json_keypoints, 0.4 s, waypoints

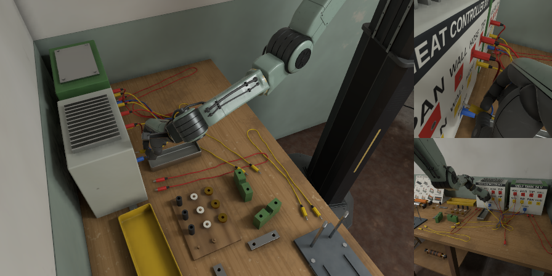R 746 190 98, 41 7 -91, 18 -98 0, 0, tips 23 44 128, 24 67 131, 8 54 75, -14 51 67. Base. Camera 647 813 827, -10 -66 -74, -99 15 -1
{"arm": {"points": [696.1, 181.7, 207.1, 743.8, 200.1, 98.0, 747.4, 180.5, 98.1], "thumb": [22.7, 44.0, 128.2], "index": [24.4, 67.1, 131.4], "middle": [7.9, 54.1, 75.3], "ring": [-14.0, 51.5, 67.0]}, "base": [0.0, 0.0, 0.000]}

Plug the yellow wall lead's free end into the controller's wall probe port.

{"arm": {"points": [696.1, 180.6, 208.0, 743.7, 199.3, 98.9, 747.3, 179.6, 99.0], "thumb": [25.0, 51.9, 125.3], "index": [26.5, 58.1, 126.3], "middle": [7.9, 54.1, 74.3], "ring": [-14.0, 52.5, 66.0]}, "base": [0.1, 0.0, 0.000]}
